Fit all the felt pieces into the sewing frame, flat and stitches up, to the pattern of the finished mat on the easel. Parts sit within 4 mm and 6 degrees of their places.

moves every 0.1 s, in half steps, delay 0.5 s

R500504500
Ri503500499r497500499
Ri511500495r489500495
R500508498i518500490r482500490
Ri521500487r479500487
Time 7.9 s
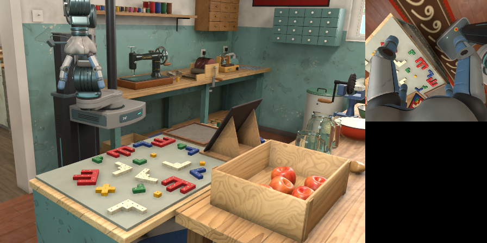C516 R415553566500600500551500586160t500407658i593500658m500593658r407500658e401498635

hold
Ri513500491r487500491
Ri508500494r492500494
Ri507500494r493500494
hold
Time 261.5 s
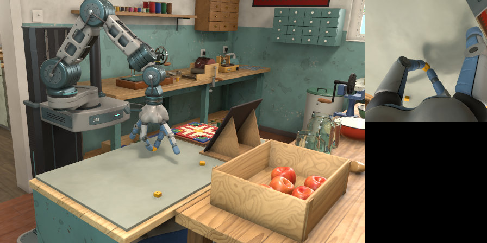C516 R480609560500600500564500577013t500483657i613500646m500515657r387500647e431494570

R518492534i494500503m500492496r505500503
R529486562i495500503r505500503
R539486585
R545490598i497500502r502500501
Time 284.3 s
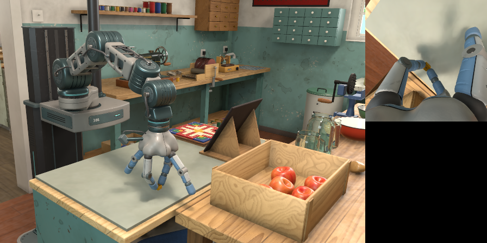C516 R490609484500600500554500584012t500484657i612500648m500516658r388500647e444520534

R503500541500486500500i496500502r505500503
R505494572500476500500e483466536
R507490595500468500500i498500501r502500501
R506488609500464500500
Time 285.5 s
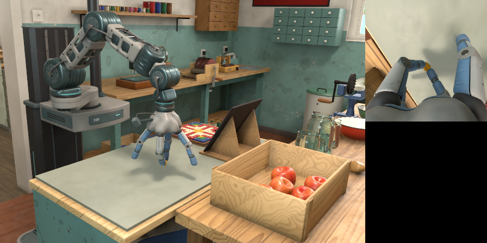C516 R492604518501600500518500598012t500484657i598500656m500516658r403500656e439505550

R534510610502462500500e523502543
R541512605502464500500e531508540
R546512602502466500500e537508540
R553512599500468500500e547514541
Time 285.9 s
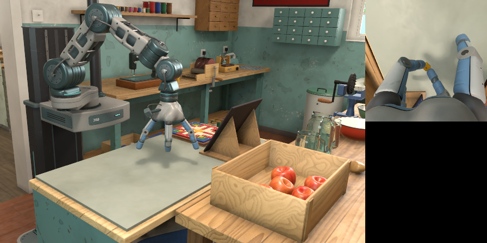C516 R495602541500600499489501599012t500484657i598500656m500516658r403500656e437499561

R557516600500470500500
R557514598500472500500
R559516596500474500500
R562516595500476498500
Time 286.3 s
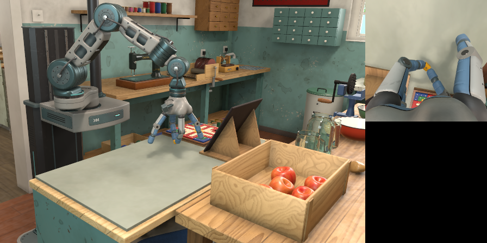C516 R502602564500600500463500593012t500484657i598500656m500516658r403500656e442498571

R562516595502478498500
R562516595502478500500
R562516595500480500500
R562518595500484498500e551538552
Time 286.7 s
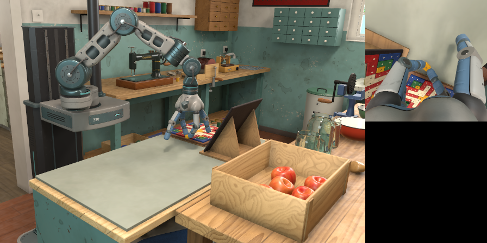C516 R514604585499600500444500583012t500484657i598500656m500516658r403500656e452501580

R562518595500486498500
R557518588500488498500
R552516581500492498500m500489494
R541514565500494498500
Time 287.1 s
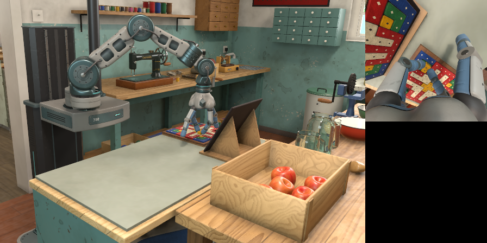C516 R527606604499600500431499573012t500484657i598500656m500516658r403500656e465506590

R528512544
R516510523
R506506509
hold
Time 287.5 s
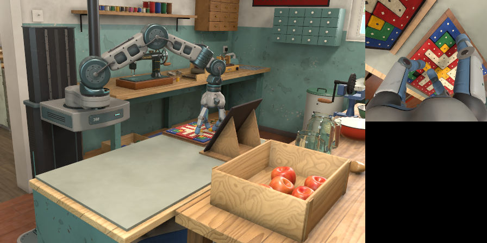C516 R540609623499600500424499565012t500484657i598500656m500516658r403500656e477514601

hold
hold
R500506500
hold
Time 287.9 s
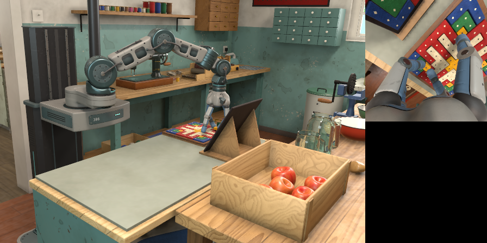C516 R545610632500600500423499564012t500484657i598500656m500516658r403500656e483519608

hold
R500508500
R500510498
R500516498
R500518500
R500516500
R500510500
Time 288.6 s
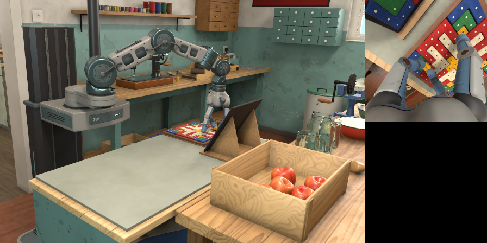C516 R546610632500600500423500564012t500484657i598500656m500516658r403500656e483519608

Rt500505498m500490496
R500508500i503500498r497500498
Ri505500497r495500498
Ri506500497r494500497
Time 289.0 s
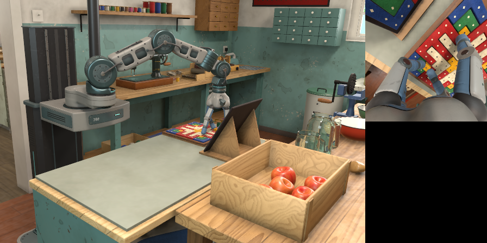C516 R546612632500600500423500564012t500484657i598500656m500516658r403500656e483520608

hold
hold
Rt500503499m500495498
Rt500501500i498500501m500501500r502500501
Rt500498500m500502500r502500501
